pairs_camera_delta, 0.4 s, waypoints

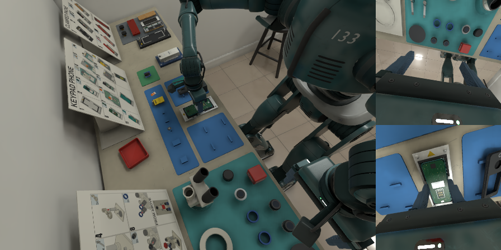R 41 -82 803, 15 52 84, -38 -75 54, 44. L 240 161 374, 15 52 84, -37 -76 54, 110. Base. Camera 665, -15 -52 -84

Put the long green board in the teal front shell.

R: position x=-2 y=-4 z=-5 rotation rx=-0.1 ry=+0.0 rz=+0.0 grip=+5 | L: position x=+0 y=+0 z=+0 | base forward=+0 left=+0 turn_left=+0.0
